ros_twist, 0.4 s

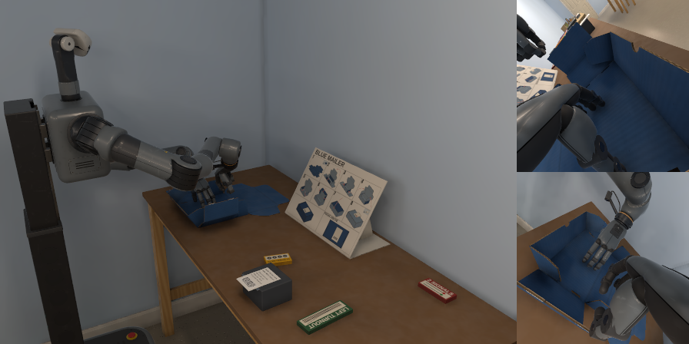R 556 -71 942, 14 -12 -98, -2 99 -12, 13, tips 18 22 108, 25 59 109, 6 44 67, -13 41 60. L 511 122 816, 13 -1 -99, -11 99 -3, 96, tips 17 13 121, 29 -102 125, 6 -107 124, -18 -107 121. Base. Camera -111 -1750 1759, 40 83 -38, 90 -44 -2

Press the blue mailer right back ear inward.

right_twist: {linear: {x: 0.153, y: 0.051, z: -0.089}, angular: {x: -0.35, y: -0.35, z: 0.11}}
right_gripper: {position: 0.015}
right_thumb: {thumb_x: -0.001, thumb_y: 0.014, thumb_z: -0.002}
right_index: {index_x: 0.000, index_y: 0.000, index_z: 0.000}
right_middle: {middle_x: 0.000, middle_y: 0.001, middle_z: 0.011}
right_ring: {ring_x: 0.001, ring_y: -0.001, ring_z: 0.010}
left_twist: {linear: {x: 0.000, y: 0.000, z: 0.000}, angular: {x: 0.00, y: 0.00, z: 0.00}}
left_gripper: {position: 0.086}
left_thumb: {thumb_x: 0.000, thumb_y: 0.000, thumb_z: 0.000}
left_index: {index_x: 0.000, index_y: 0.000, index_z: 0.000}
left_middle: {middle_x: 0.000, middle_y: 0.000, middle_z: 0.000}
left_ring: {ring_x: 0.000, ring_y: 0.000, ring_z: 0.000}
cmd_vel: {linear: {x: 0.000, y: 0.000}, angular: {z: 0.000}}
